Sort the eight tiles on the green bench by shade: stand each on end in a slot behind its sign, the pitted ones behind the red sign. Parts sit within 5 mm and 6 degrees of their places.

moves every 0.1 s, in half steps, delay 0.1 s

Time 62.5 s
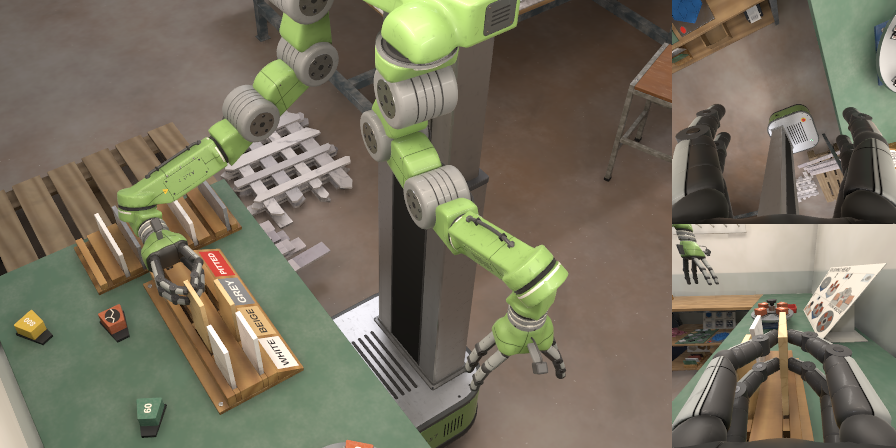C547 R412821507551512415414500449003t518490646i518509646m482509645r482490646e441789602 L560809450500600500401500487126t518574647i518426647m482426647r482574647e531770517

R500508502
R500508502
R502508504i500464476m500469481r500532481
R500508504
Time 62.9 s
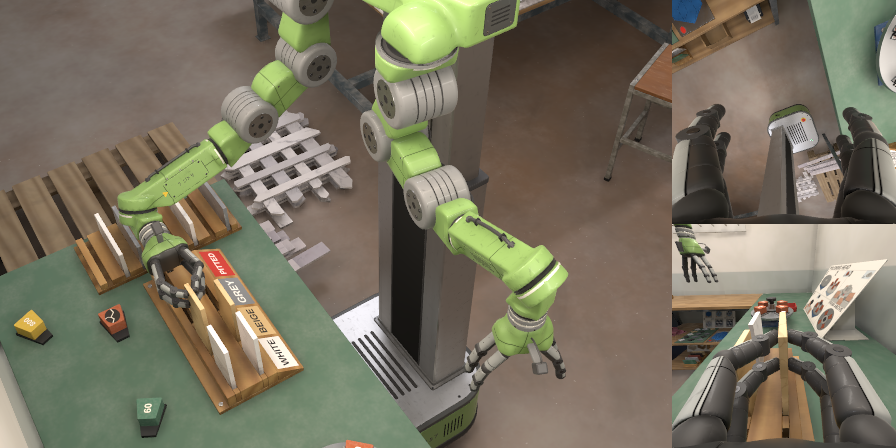C547 R412823507551512415414500449003t518490646i518509646m482509645r482490646e440789601 L560809450500600500401500487126t518574647i518426647m482426647r482574647e531770517

R500508504
R500508504
R502508502
R502508502
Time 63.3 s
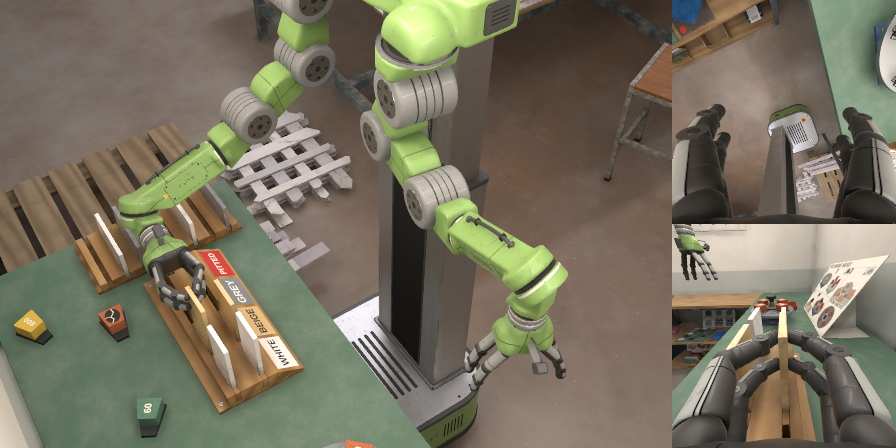C547 R412826507551512415414499449003t518490646i518509646m482509645r482490646e439789601 L560809450500600500401500487126t518574647i518426647m482426647r482574647e531770517

R502508504
R500508504
R500508502
R500508502
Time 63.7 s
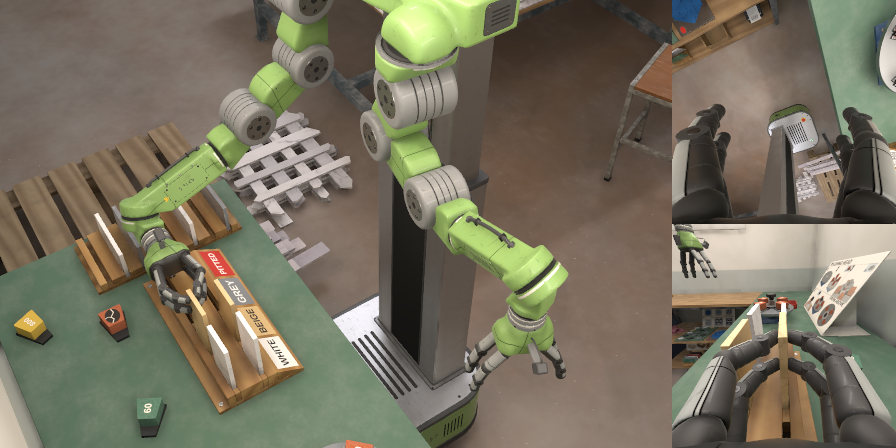C547 R412828507551512415414500449003t518490646i518509646m482509645r482490646e439790601 L560809450500600500401500487126t518574647i518426647m482426647r482574647e531770517

R500508504
R500508504
R502508502
R502506502
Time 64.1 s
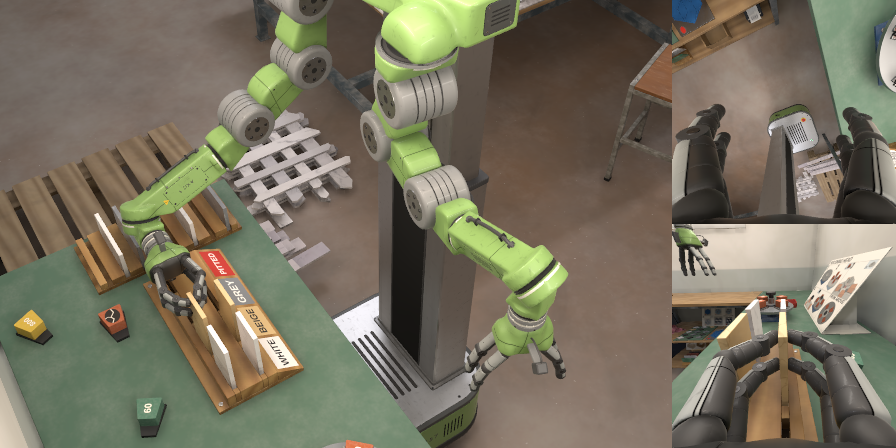C547 R412830507551512415414499449003t519490646i518509646m482509645r482490646e438790600 L560809450500600500401500487126t518574647i518426647m482426647r482574647e531770517

R500498502
R500498504
hold
hold
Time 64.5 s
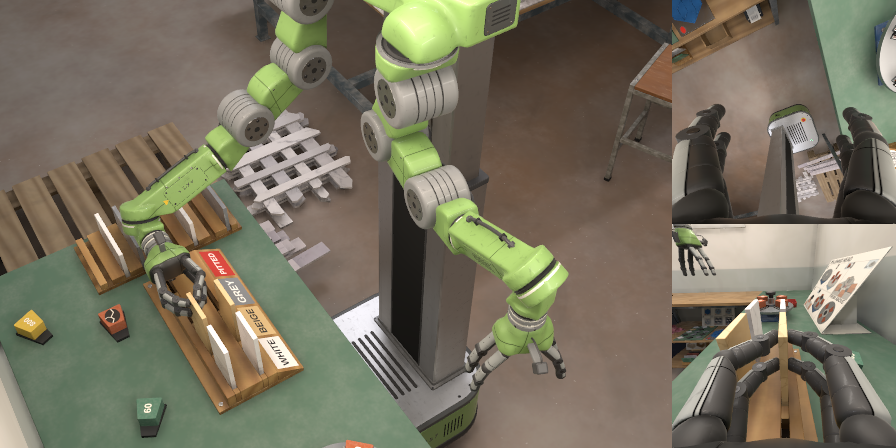C547 R412830507551512415414500449003t519490646i518509646m482509645r482490646e438790600 L560809450500600501401500487126t518574647i518426647m482426647r482574647e531770517

R502498504
hold
Rt500524486i500465476m500470482r500531482
Rt500512494i500482491m500485493r500516493
R502496504t500499500i500500501m500499500r500501500
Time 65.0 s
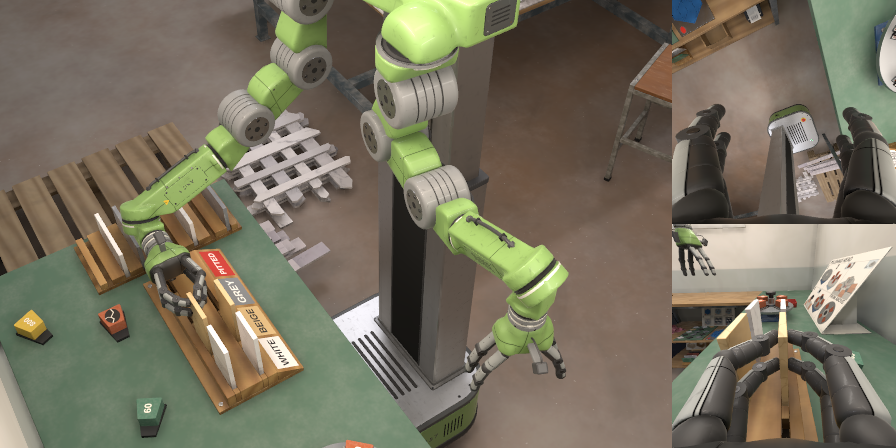C547 R412830507551512415414499449003t519490646i518509646m482509645r482490646e438790600 L560809450500600500401500487126t518574647i518426647m482426647r482574647e531770517

Ri500501500m500501500r500499500
R500494502t500499500i500501500m500501500r500499500
R495492512t500499499i500502499m500501499r500498499
R487492527t500497499i500503499m500502499r500497499
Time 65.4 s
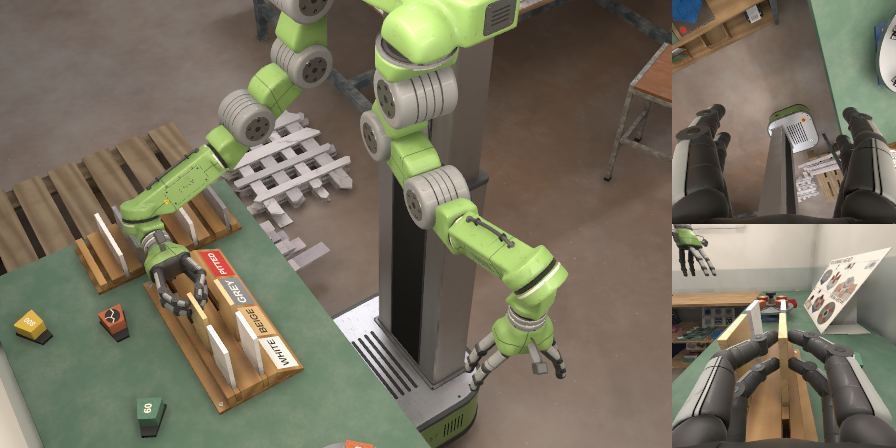C547 R412829507551512415414500449008t518487646i518512647m482512646r482487646e438790601 L560809450500600500401500487126t518574647i518426647m482426647r482574647e531770517

R481494551508500506500t500490500i500512499m500510500r500490500
R476492575521500511500t500489501i500512500m500512501r500490501
R483492591535498520500t500492501m500510501
R495494598552496529500
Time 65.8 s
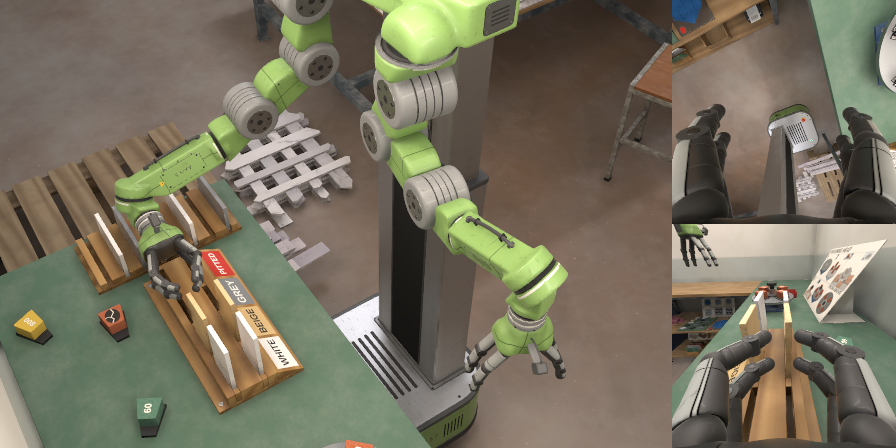C547 R407828522549529418414500449029t518477647i518522647m482522646r482478646e443789608 L560809450500600501401500487126t518574647i518426647m482426647r482574647e531770517

R505496598560496533500r500498500
R513498595562496535500
R523500597562498537500
R533500602562498537500
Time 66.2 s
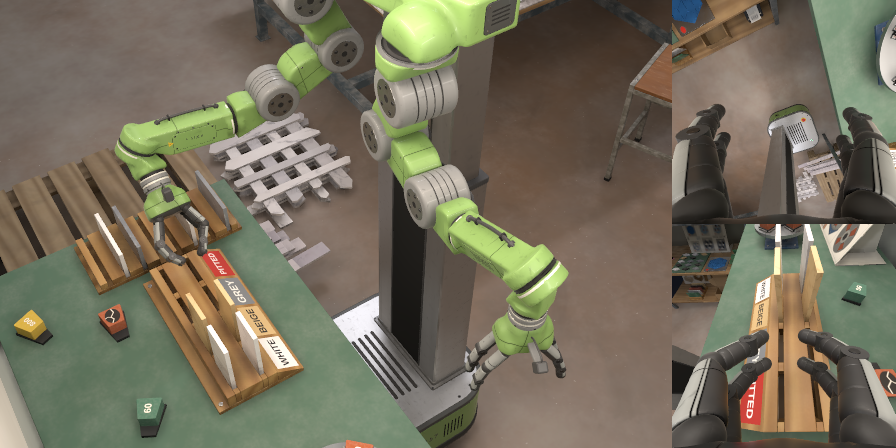C547 R410829544536573442414500448032t518476647i518524647m482524646r482476646e456783615 L560809450500600500401500487126t518574647i518426647m482426647r482574647e531770517

R540500610562498537500e574490532
R540500618562498537500e572508538
R534502620560498535500e566508541
R526504615556500533500e556502541 Le500500500
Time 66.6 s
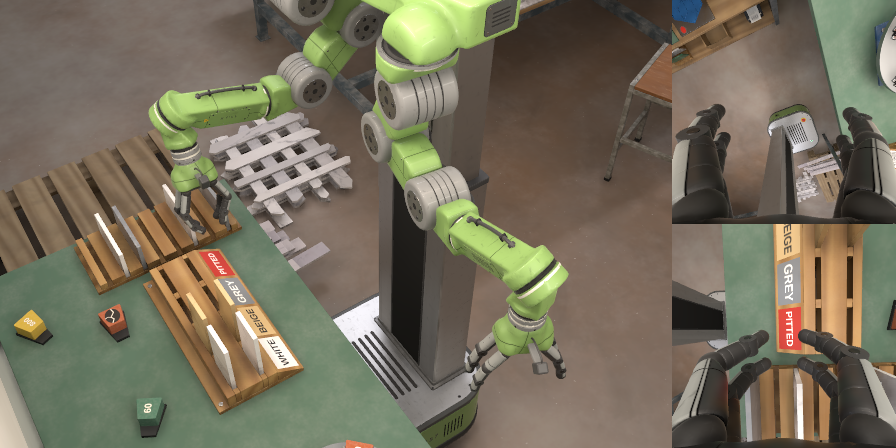C547 R417830570511597480414500448032t518476647i518524647m482524646r482476646e473783624 L560809450500600500401500487126t518574647i518426647m482426647r482574647e531771516

R515508595547500528500
R506512570537500520500
R500512544527500515500
R499510526516498509500
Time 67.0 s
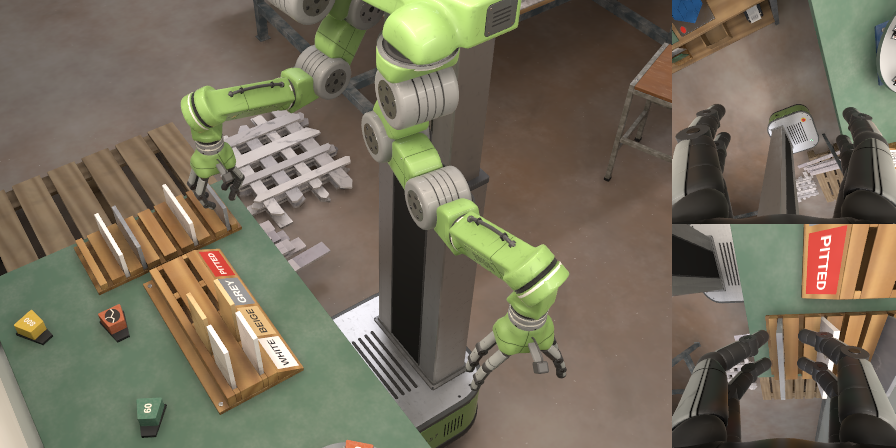C547 R418832586494600508414499449032t518476647i518524647m482524646r482476646e480784630 L560809450500600500401500487126t518574647i518426647m482426647r482574647e531771516

R499506514508500504500
R500506508
R500504504
R500502502
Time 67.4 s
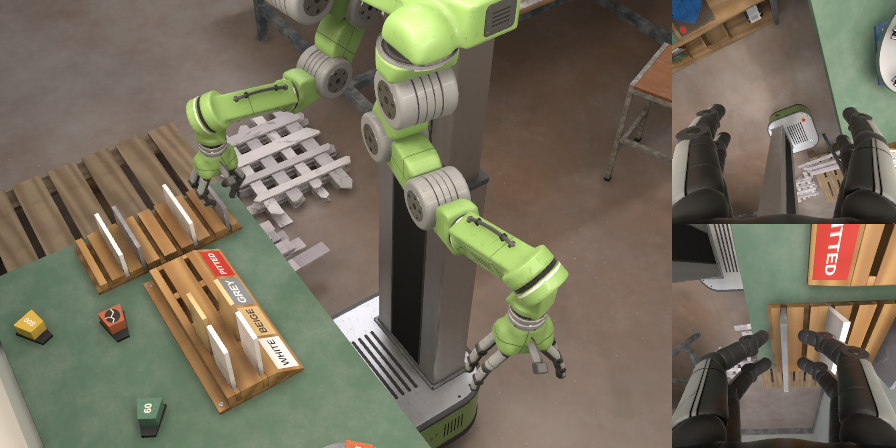C547 R418833588493599512414500449032t518476647i518524647m482524646r482476646e480785631 L560809450500600500401500487126t518574647i518426647m482426647r482574647e531771516

hold
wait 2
R500502502t500501500i500499500
R498510504500498500500t500505500i500495500m500496500r500505500
R498516504
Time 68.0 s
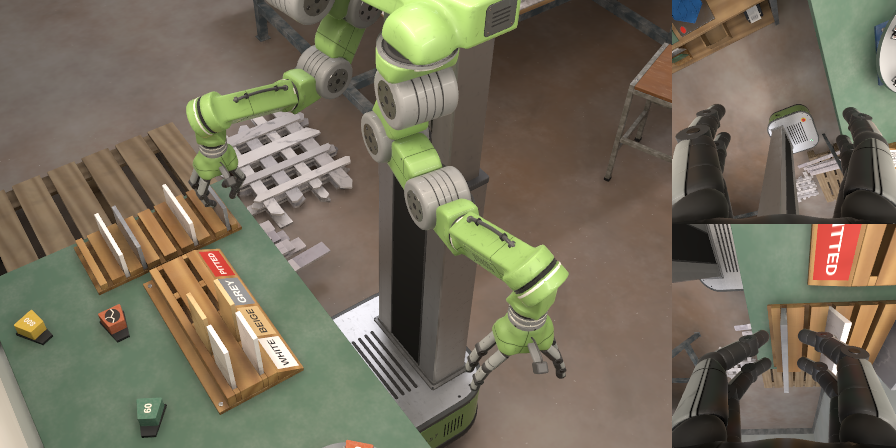C547 R418834588493599512415500448029t518477647i518523647m482523646r482477646e480785631 L560809450500600500401500487126t518574647i518426647m482426647r482574647e531771516

R496520504t500505500i500495500m500496500
R496524504t500505500i500495500m500496500r500505500
R498526504t500505500i500495500m500496500r500505500
R498526506t500505500i500495500m500496500r500505500
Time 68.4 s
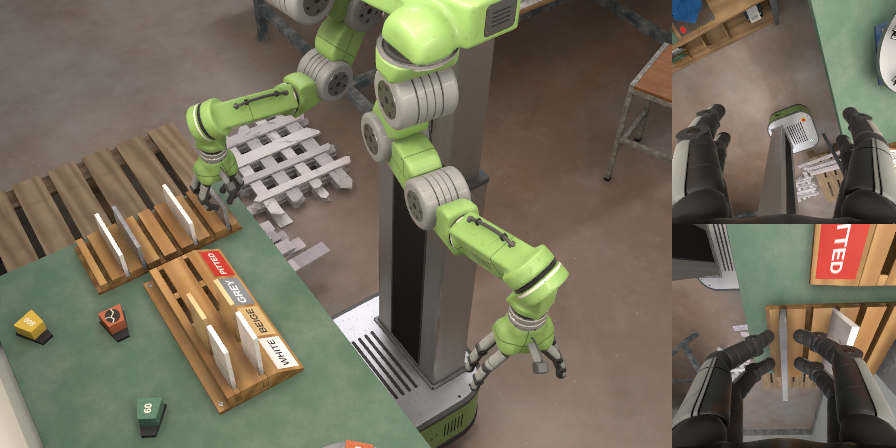C547 R417839589493599512415500448017t518484647i518517647m482518646r482483647e480787631 L560809450500600500401500487126t518574647i518426647m482426647r482574647e531771516

R498520504t500505500i500495500m500496500r500505500
R498514504t500505500i500495500m500496500r500505500
R500512504t500505500i500495500m500496500r500505500
R500508502t500501500i500495500m500496500r500505500
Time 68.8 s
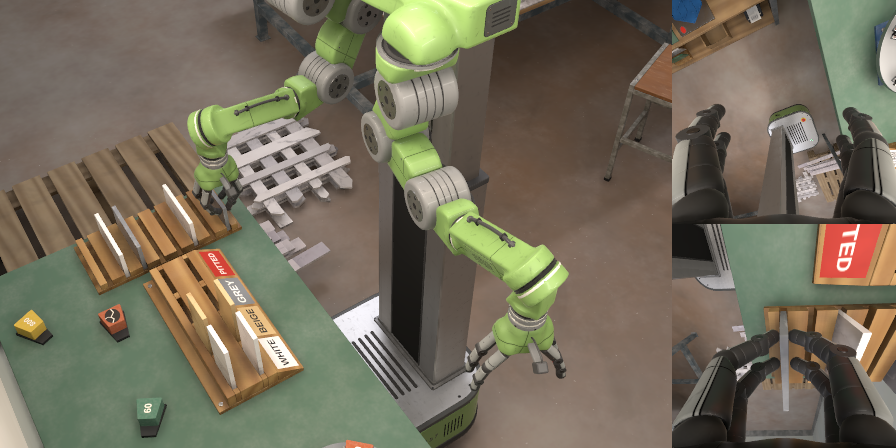C547 R417843589493599512415500448007t518489647i518512647m482514646r482488647e481789631 L560809450500600500401500487126t518574647i518426647m482426647r482574647e531771516

Ri500499499m500496500r500505500
Rt500502499i500497499m500499500r500501499
Rt500512495i500484493m500487494r500515493
Rt500521489i500471484m500474486r500527484
Rt500526485i500463477m500466479r500535477
Ri500464477
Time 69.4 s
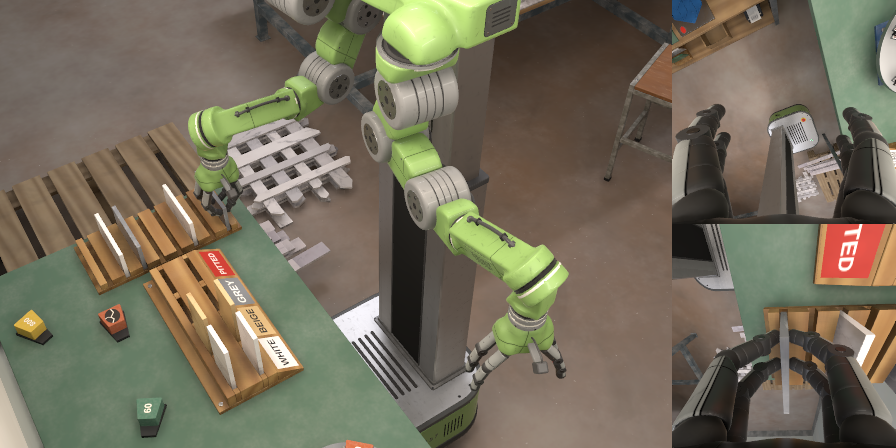C547 R417844589493599512415500448003t518492646i518510646m482511646r482492646e481789631 L560809450500600500401500487126t518574647i518426647m482426647r482574647e531771516

hold
R498498502r500533479
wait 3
R500482502
R500462500
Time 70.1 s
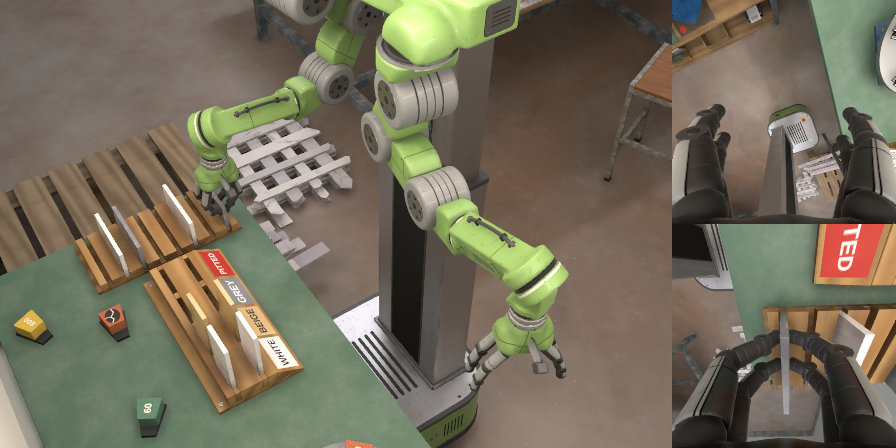C547 R417842589493599512415500448003t518492646i518510646m482511646r482492646e481788631 L560809450500600500401500487126t518574647i518426647m482426647r482574647e531771516

R501444490496500498500
R507434478492502496500
R511430451480504491500e485476487
R516430425465504484500e477486479
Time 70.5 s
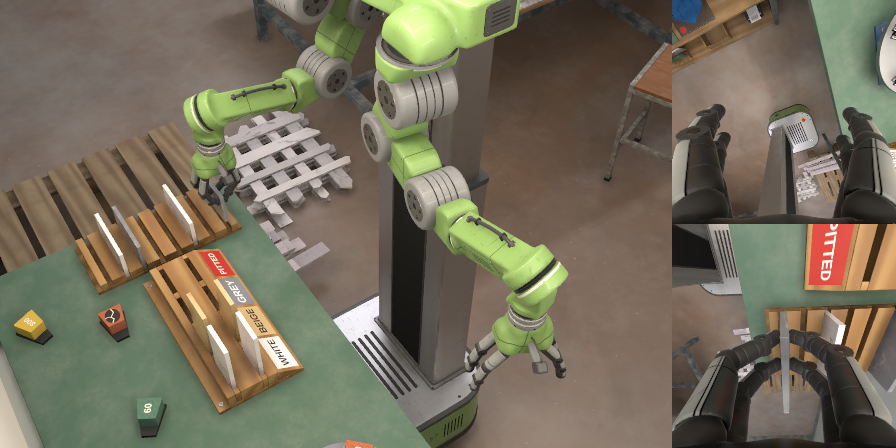C547 R419829583496600503414498449003t518492646i518510646m482511646r482492646e479783629 L560809450500600500401500487126t518574647i518426647m482426647r482574647e531771516

R511432409459502478500e466492472
R505434402455500474500e456496464
R497436398450498469500e448494461
R489438400448494463500e440494459
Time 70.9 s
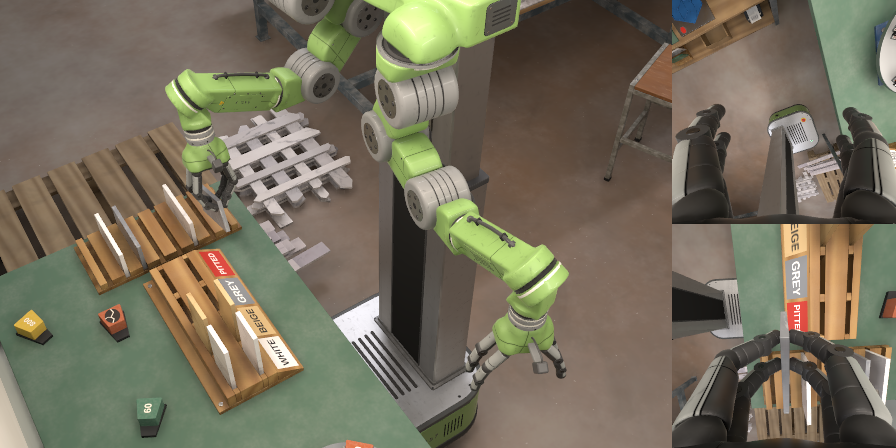C547 R421815561515594470413498450003t518492646i518510646m482511646r482492646e470782622 L560809450500600500401500487126t518574647i518426647m482426647r482574647e531771517

R479448413446492461500e434498461
R472462425444492461500e436506469
R471484441442492461500e445518481 Le500498500
R472506457442496463500
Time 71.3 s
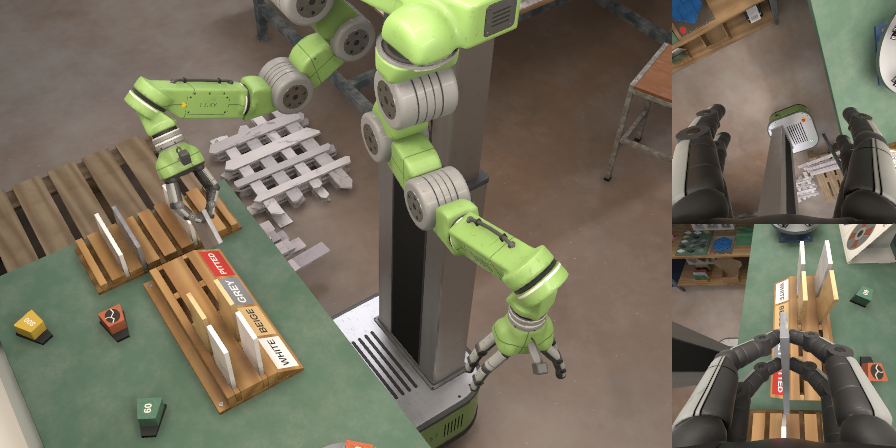C547 R416807543543566439417502444003t518492646i518510646m482511646r482492646e456783615 L560809450500600501401500487126t518574647i518426647m482426647r482574647e531771517

R476530471442502465500
R485548479444506467500
R495548484455508474500
R499542486467508482500
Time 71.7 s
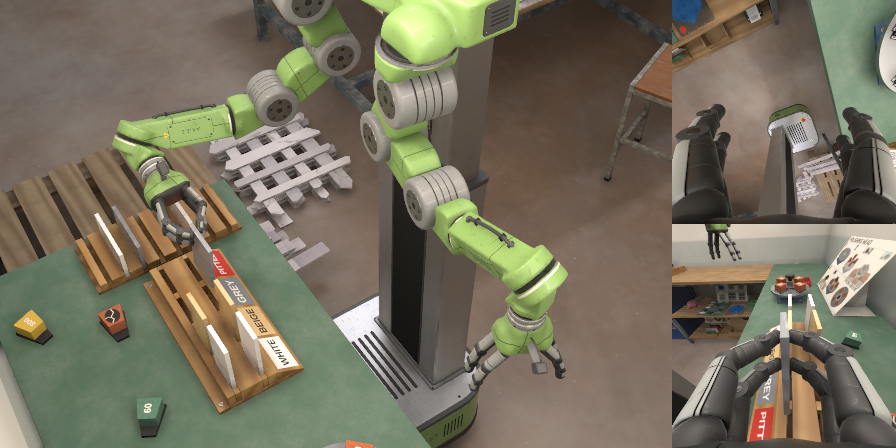C547 R413814536553526419416501445003t518492646i518510646m482511646r482492646e451791615 L560809450500600500401500487126t518574647i518426647m482426647r482574647e531771517

R501528490477506487500
R502516494488504493500
R500508498
R500504500498502500500
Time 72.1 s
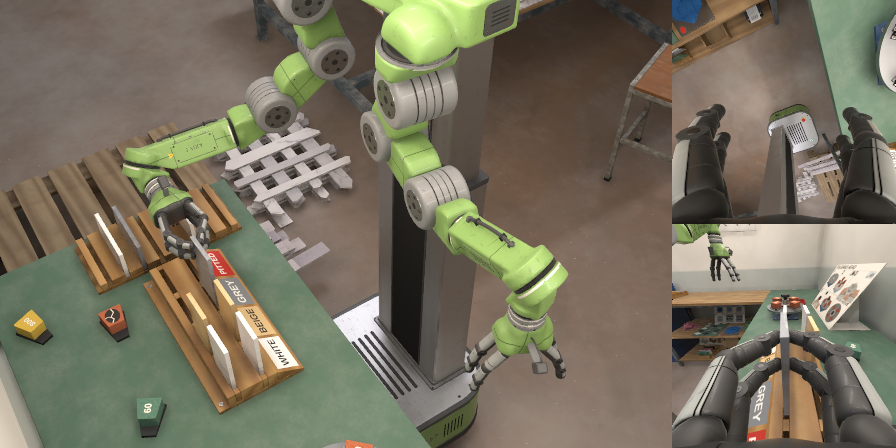C547 R413819534552514416415500447003t518492646i518510646m482511646r482492646e451794614 L560809450500600500401500487126t518574647i518426647m482426647r482574647e531771517

hold
hold
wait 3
R502498504
hold
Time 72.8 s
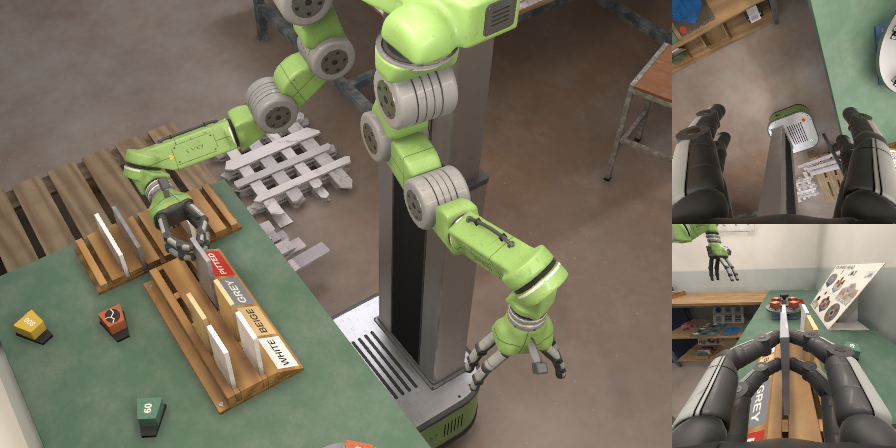C547 R413819534552514416415500448003t518492646i518510646m482511646r482492646e451794615 L560809450500600500401500487126t518574647i518426647m482426647r482574647e531771517

R502496504
hold
hold
hold
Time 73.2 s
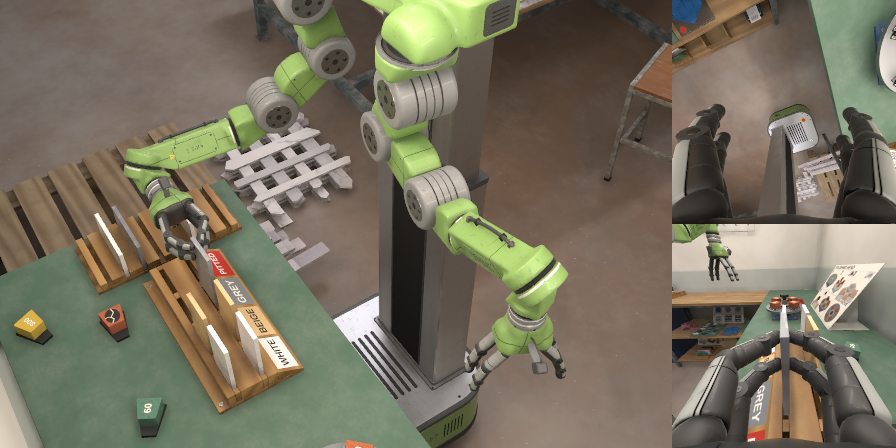C547 R413819534552514416415500448003t518492646i518510646m482511646r482492646e451794615 L560809450500600500401500487126t518574647i518426647m482426647r482574647e531771517

R500502506498502498500
R502504508496504498500
R502504508
R502502504496502500500
